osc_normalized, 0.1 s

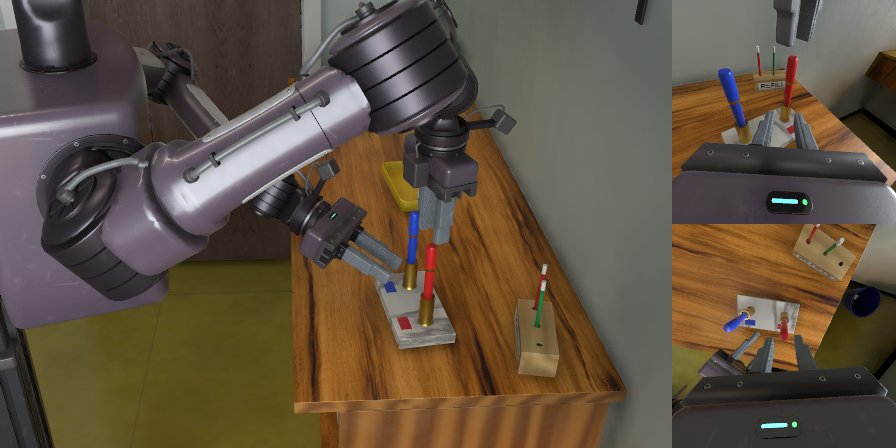R 491 -74 182, 1 1 -100, 7 -100 -1, 29. L 450 -22 91, 63 -68 -37, -73 -68 0, 28. Base. Camera 56 -864 740, 30 80 -53, 94 -34 1

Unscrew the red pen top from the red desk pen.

[0.002, 0.004, -0.007, 0.000, 0.000, 0.000, 0.47, 0.006, -0.015, 0.003, -0.001, 0.002, 0.004, 0.48, 0.000, 0.000, 0.000]
